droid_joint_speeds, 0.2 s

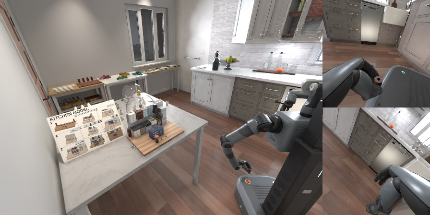R joints 91 87 -85 120 -114 82 -85, 510 -250 801, 1 0 -100, 78 -63 1, 61, tips 16 8 124, 27 85 125, 6 86 124, -13 40 66. L joints 14 45 -95 74 17 26 60, 218 89 321, -44 -54 -71, -77 64 -1, 15, tips 16 -31 124, 25 -64 125, 6 -61 124, -13 -42 57. Torso joints 432. Base. Camera -747 840 1524, 89 8 -45, 7 -100 -5

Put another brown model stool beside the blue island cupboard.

[0.00, 0.00, 0.00, 0.00, 0.00, 0.00, 0.00, 0.36, 0.000, 0.000, 0.000, 0.000, 0.000, 0.000, 0.000, 0.000, 0.000, 0.000, 0.000, 0.000, -0.03, 0.13, 0.05, 0.24, -0.03, -0.12, -0.02, 1.00, 0.003, -0.005, -0.003, 0.000, 0.000, 0.000, 0.000, 0.000, 0.000, -0.001, -0.005, -0.003, 0.000, 0.000, 0.000, 0.00]
